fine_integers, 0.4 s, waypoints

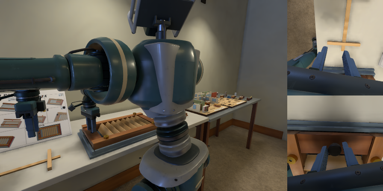R 381 133 78, 0 -1 -100, 99 11 0, 35. L 330 370 162, 0 0 -100, 95 -32 0, 37. Base. Camera -291 403 388, 70 -69 -19, -70 -71 0
38054,13282,7812,20977,23336,-104,3515,32968,37000,16168,25546,18282,40,3706,0,0,0

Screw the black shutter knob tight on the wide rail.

38047,13300,7945,9085,30076,-46,3515,32976,36997,16169,25546,18282,40,3706,9,1,1
